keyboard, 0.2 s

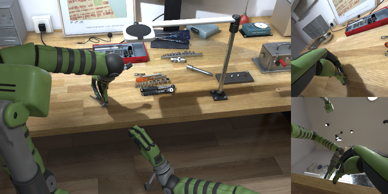R -48 838 740, -68 -22 70, 10 -97 -21, 26, tips 15 21 147, 23 62 144, 6 61 143. L -167 786 888, 0 100 -1, 66 0 -75, 17, tips 15 -25 147, 23 -57 143, 6 -57 143. Camera 1628, 0 66 75, 100 0 0

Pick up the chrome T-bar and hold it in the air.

L> a4 w3 k1 e7
